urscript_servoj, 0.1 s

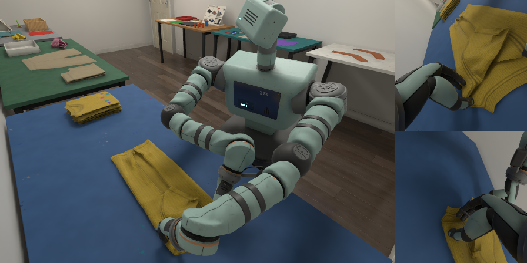R joints 91 13 -67 85 79 -117 112, 528 96 24, -4 -16 -99, 99 15 -7, 28, tips 13 19 105, 18 59 105, 3 60 105. L joints 93 21 -51 26 129 -93 -48, 674 51 23, 0 0 -100, 3 100 0, 28, tips 13 -19 104, 18 -60 105, 3 -60 105. Torso joints 149. Base. Camera 870 278 582, -65 -50 -57, -61 80 0
servoj([1.5825, 0.2352, -1.1738, 1.4897, 1.3820, -2.0441, 1.9551]) # right
rq_move(167) # right
set_thumb([0.013, 0.019, 0.105]) # right
set_index([0.018, 0.059, 0.105]) # right
set_middle([0.003, 0.060, 0.105]) # right
servoj([1.6153, 0.3689, -0.8904, 0.4503, 2.2531, -1.6148, -0.8291]) # left
rq_move(166) # left
set_thumb([0.013, -0.019, 0.104]) # left
set_index([0.018, -0.060, 0.105]) # left
set_middle([0.003, -0.060, 0.105]) # left
set_torso([0.149])
set_base([0.000, 0.000, 0.0000])

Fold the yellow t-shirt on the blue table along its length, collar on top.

servoj([1.5699, 0.2367, -1.1799, 1.4849, 1.3613, -2.0249, 1.9423]) # right
set_thumb([0.012, 0.019, 0.105]) # right
set_index([0.018, 0.060, 0.105]) # right
servoj([1.5943, 0.3785, -0.8918, 0.4826, 2.2423, -1.5989, -0.8264]) # left
rq_move(167) # left
set_base([0.000, 0.000, 0.0006])
